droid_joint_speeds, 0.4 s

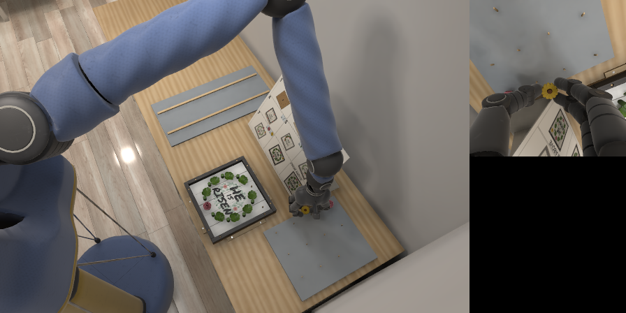R joints 129 61 110 105 33 3 22, 54 -888 80, 0 -3 -100, 14 99 -3, 19, tips 0 -20 176, 15 20 178, -15 21 178. Torso joints 850. Base. Camera -342 -615 1187, 50 -3 -87, -9 -100 -2

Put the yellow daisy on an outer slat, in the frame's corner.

[0.01, -0.17, 0.21, 0.53, -0.20, -0.44, -0.07, 0.97, 0.000, 0.000, 0.000, 0.000, 0.000, 0.000, 0.000, 0.000, 0.000, -0.001, 0.000, 0.000, 0.000]
